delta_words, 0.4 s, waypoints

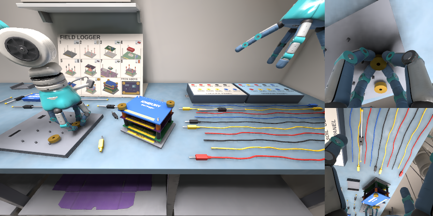R 301 60 307, -15 99 -2, -56 -10 -82, 116, tips 0 -65 123, 96 0 109, 0 65 123, -96 0 109. L -276 238 257, -1 100 -1, 96 1 27, 19, tips 0 16 122, 17 0 123, 0 -16 122, -15 0 122. Base. Head 0 34. Camera 265, 0 57 82, 100 0 0

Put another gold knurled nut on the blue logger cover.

R close 1i500500500m500500500r500500500 L up 20 away 1 close 15t500489495i481500490m500518490r516500491 B500500500
